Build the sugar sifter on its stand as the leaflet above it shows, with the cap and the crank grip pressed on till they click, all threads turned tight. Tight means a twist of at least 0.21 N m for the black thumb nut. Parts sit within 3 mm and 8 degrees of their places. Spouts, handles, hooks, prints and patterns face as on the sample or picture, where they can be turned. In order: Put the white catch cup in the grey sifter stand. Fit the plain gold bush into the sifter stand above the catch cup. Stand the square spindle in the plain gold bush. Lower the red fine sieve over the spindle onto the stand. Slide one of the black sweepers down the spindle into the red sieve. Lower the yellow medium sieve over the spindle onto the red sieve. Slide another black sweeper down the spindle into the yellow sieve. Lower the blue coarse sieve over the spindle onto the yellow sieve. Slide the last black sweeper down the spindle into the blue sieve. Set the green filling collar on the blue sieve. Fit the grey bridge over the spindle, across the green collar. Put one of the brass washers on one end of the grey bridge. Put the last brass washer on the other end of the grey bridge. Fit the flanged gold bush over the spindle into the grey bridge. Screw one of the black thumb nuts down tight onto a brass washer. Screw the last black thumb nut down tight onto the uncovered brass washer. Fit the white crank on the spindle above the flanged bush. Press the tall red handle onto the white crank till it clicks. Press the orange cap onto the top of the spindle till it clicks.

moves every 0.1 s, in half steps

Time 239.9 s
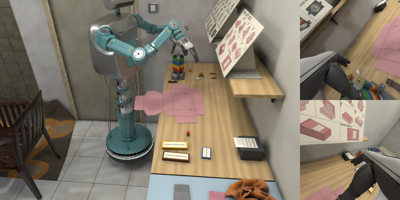C532 R559647609528595511541498409096t515483620i521610623m504611622e478638599 L551687733503600500410502544096t516512623i523394624m507394625e494654807

L504498502t500497501i500506501m500504500
L520494505500502500500t500492501i500512501m500510500
L542486512500506500500t499489501i500514501m500512500
L571478519500508500500t499488500i500512500m500512500
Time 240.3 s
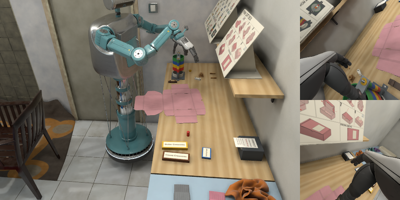C532 R559647609528595511541498409096t515483620i521610623m504611622e478638599 L555686734503600500411502546085t516504625i523406625m507403625e496652807

L593476528500512500500t500489500i500511500m500512500
L596490538500516500500t500488500i500511500m500512500
L586514546500520500500t500487500i500511500m500512500
L564548555498522500500t500489500i500511500m500512500
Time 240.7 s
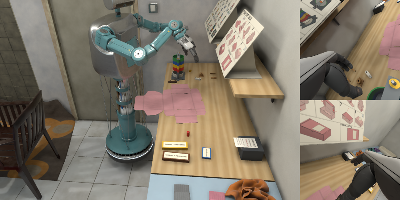C532 R559647609528595511541498409096t515483620i521610623m504611622e478638599 L574685742502600500417502556055t515489625i523420626m506418625e502650805

L543576558498524498500t500490500i500505500m500505500
L525594561500522498500t500497500i500504500m500505500
L515602559500518498500t500497500m500503500
L511604557500516500500t500501500m500501500
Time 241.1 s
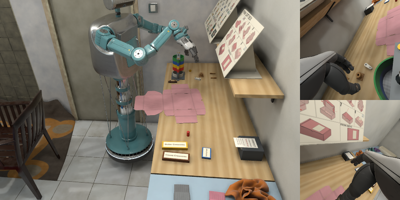C532 R559647609528595511541498409096t515483620i521610623m504611622e478638599 L580703754502600498426503568040t515482625i523427626m506426625e499653805

L509604556500516500500t500495499i500503499m500502499
L510602554500518498500t500498500i501500500m500501500
L508596552500516498500t500497500i500501500m500502500
L506574540502512500500t500494499i500503499m500504499
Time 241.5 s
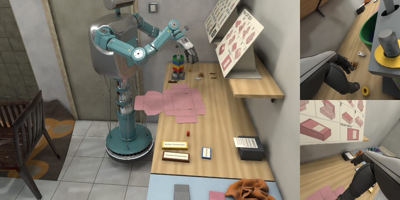C532 R559647609528595511541498409096t515483620i521610623m504611622e478638599 L582724765502600497435504576036t515479624i524428625m506428625e499661799

L505548528502508500500t500499500i500499500m500499500
L503524514t500501500m500499500
hold
hold
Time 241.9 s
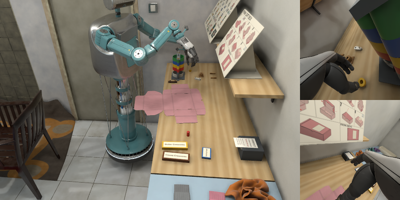C532 R559647609528595511541498409096t515483620i521610623m504611622e478638599 L583730769502600497438503578035t515478624i524428625m506428625e501663795

L500502500
L500516500500502500500
L500532500
L500546500
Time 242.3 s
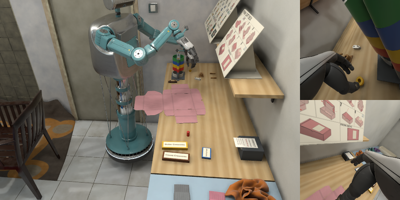C532 R559647609528595511541498409096t515483620i521610623m504611622e478638599 L583735769502600497438503579035t515478624i524428625m506428625e502664793

L500550500500500498500
L500542500
L500528500
L500514500502500500500
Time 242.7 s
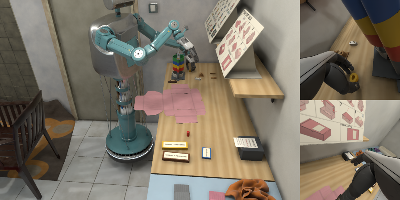C532 R559647609528595511541498409096t515483620i521610623m504611622e478638599 L583743769502600497438504579035t515478624i524428625m506428625e504667788

L500506500
hold
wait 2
Lt500496500i500505500m500504500
hold
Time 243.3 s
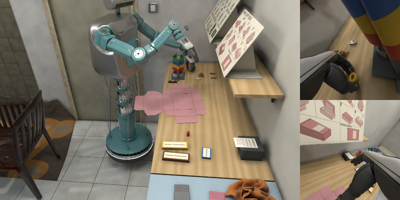C532 R559647609528595511541498409096t515483620i521610623m504611622e478638599 L583743769502600498438503579031t515476624i524430625m506430625e504668787

Lt500496500i500505500m500504500
Lt500496500i500505500m500504500
Li500505500m500504500
Lt500497500i500505500m500504500
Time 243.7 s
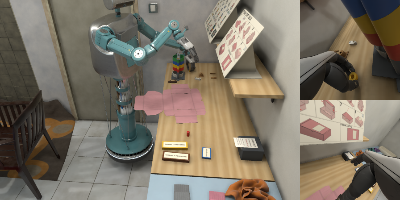C532 R559647609528595511541498409096t515483620i521610623m504611622e478638599 L583743769502600498438503579023t515473624i524436626m506435625e504668787

Lt500501500i500505500m500499500
Lt500498500i500501500m500501500
Lt501492498i499502499m500503499
Lt501489498i499503499m500504499
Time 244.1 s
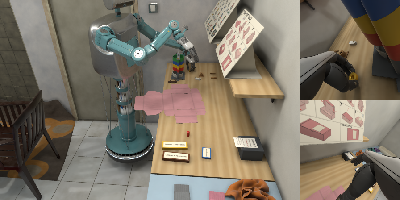C532 R559647609528595511541498409096t515483620i521610623m504611622e478638599 L583743769502600498438503579021t515472624i524437626m506435625e504668787

Lt501493498i499503499m500503499
Lt500493498i499504498
Lt500493498
Lt500491498i500506499m500505499
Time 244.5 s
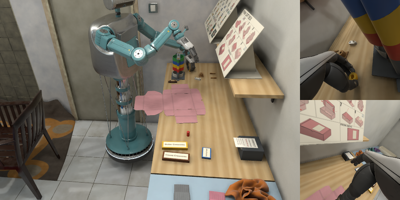C532 R559647609528595511541498409096t515483620i521610623m504611622e478638599 L583743769502600498438503579020t515471624i523437625m506435625e504668787

Lm500505498
Lt501490498
Li499505498e498506494
Lt501489497e497514488
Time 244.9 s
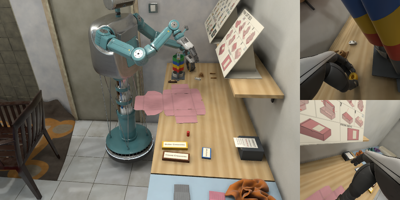C532 R559647609528595511541498409096t515483620i521610623m504611622e478638599 L583743769502600498438503579020t515471624i524438625m507436625e504668787

L500500500e495518482
Lm499505498e495518480
Lt501489497e497516480
Li499506498m500506498
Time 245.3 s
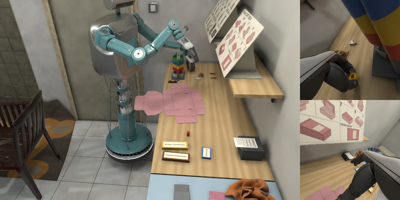C532 R559647609528595511541498409096t515483620i521610623m504611622e478638599 L583743769502600498438503579019t515471624i524438625m506436625e503672783

Lt501488497
hold
hold
L500484498t502488497
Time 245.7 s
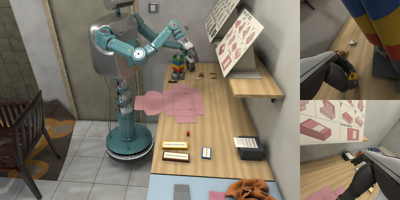C532 R559647609528595511541498409096t515483620i521610623m504611622e478638599 L583743769502600498438503579019t515471624i524438625m507436625e503672782

L498464498
L492436498500498500500
L486412495
L478398491500498500500
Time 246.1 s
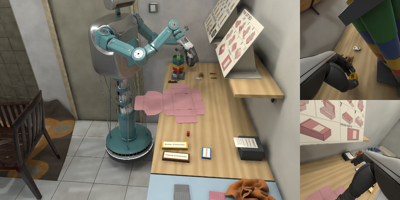C532 R559647609528595511541498409096t515483620i521610623m504611622e478638599 L581728768503600498438503578019t516471624i524438625m507436625e498671789

L474392489500496500500
L473390487498496500500e472482543
L471390487498496500500e478480535
L467394484500496502500
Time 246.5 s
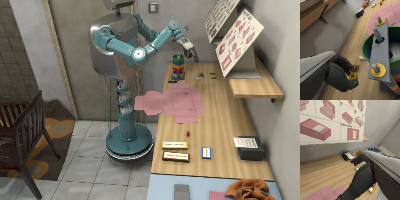C532 R559646609528595511541498409096t515483620i521610623m504611622e478639599 L575705766503600498435503576019t516471624i524438625m507436625e491667799

L463400478500496502500
L451410468498496500500
L442420459498496500500
L432432451
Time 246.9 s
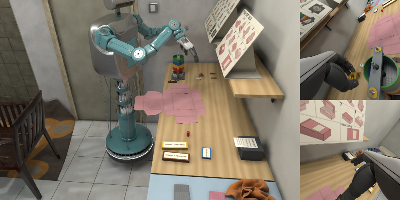C532 R559647609528595511541498409096t515483620i521610623m504611622e478638599 L564687758503600498433503574019t516471624i524438625m507436625e487663805

L430444447500498502500
L440470453
L455494466500498500500
L473514481
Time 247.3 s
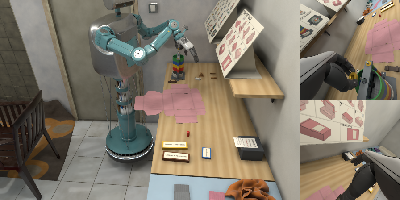C532 R559647609528595511541498409096t515483620i521610623m504611622e478638599 L553682750503600499432503573019t516471624i524438625m507436625e483664806

L488518491
L498514498
hold
hold
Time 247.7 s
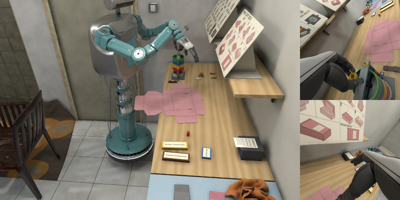C532 R559647609528595511541498409096t515483620i521610623m504611622e478638599 L552684749503600499432503573019t516471624i524438625m507436625e481665805

hold
L500502498
L500504496500500498500
L500506496
L500508498
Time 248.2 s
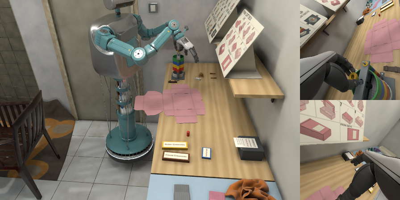C532 R559647609528595511541498409096t515483620i521610623m504611622e478638599 L552685748504600499432504573019t516471624i524438625m507436625e481666805

L500510498
L500512500
L500512500
L500512500
